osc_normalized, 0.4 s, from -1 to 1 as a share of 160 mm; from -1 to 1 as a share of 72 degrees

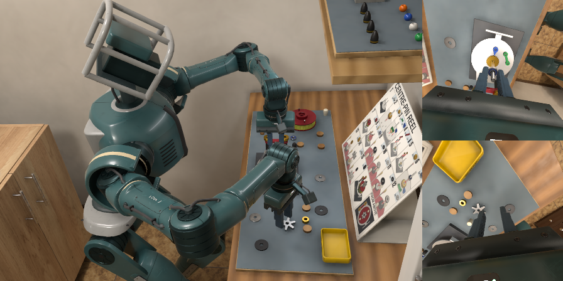R 445 -177 104, 0 0 -100, -51 -86 0, 33. L 421 95 124, -1 -1 -100, -100 1 1, 20. Base. Camera 452 -965 976, -17 78 -60, 99 13 -11

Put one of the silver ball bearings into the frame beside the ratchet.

[0.000, 0.000, 0.000, 0.000, 0.000, 0.000, 0.40, -0.001, 0.004, -0.261, 0.000, 0.000, 0.000, 0.81, 0.000, 0.000, 0.000]
